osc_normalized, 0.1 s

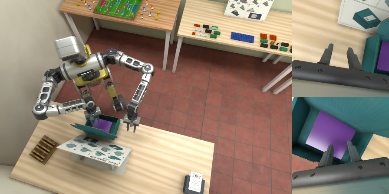R 400 -71 886, 34 -16 -93, 3 -98 18, 38. L 567 157 895, 40 -30 -86, -59 -81 0, 38. Base. Camera 947 149 2188, -41 14 -90, 38 92 -2

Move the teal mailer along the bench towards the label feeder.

[-0.022, -0.047, -0.001, 0.026, -0.037, -0.103, 0.32, -0.030, -0.055, -0.006, 0.000, 0.000, 0.000, 0.31, 0.000, 0.000, 0.000]
